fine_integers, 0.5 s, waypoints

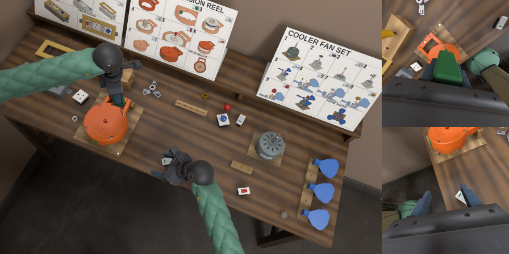R 671 -23 101, 7 72 -69, 99 -11 -1, 72. L 798 211 230, -1 0 -100, -80 -60 0, 42. Base. Camera 350 -185 1201, 42 10 -90, 41 -91 9
67123,-2314,10066,-18505,-16570,-7861,7163,79801,21065,22966,28045,-14107,-70,4184,0,0,0

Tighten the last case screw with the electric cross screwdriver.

67022,-2308,10113,-18507,-16587,-7876,7163,80395,21132,23055,28070,-14115,-1,3169,8,-4,-3
